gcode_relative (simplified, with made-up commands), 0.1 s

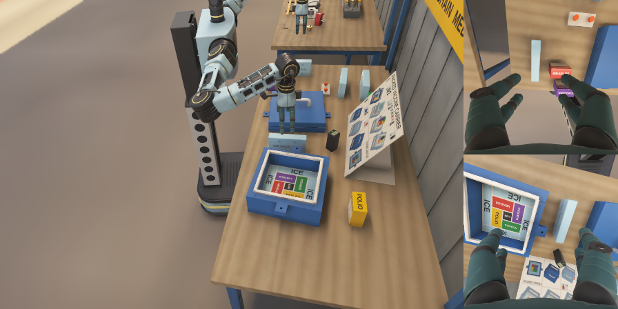R 306 -467 263, 0 0 -100, 0 100 0, 112, tips 19 -66 131, 19 66 131, -19 66 131, -19 -66 131. L 465 267 293, 0 0 -100, -13 -99 0, 60, tips 19 38 131, 19 -38 131, -19 -38 131, -19 38 131. Base. Camera 191 -1381 991, -8 71 -70, 100 2 -10

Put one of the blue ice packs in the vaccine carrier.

T2 G91 G1 X-0.2 Y3.9 Z-22.1 A0.1 B0.0 C-0.4 S59.8
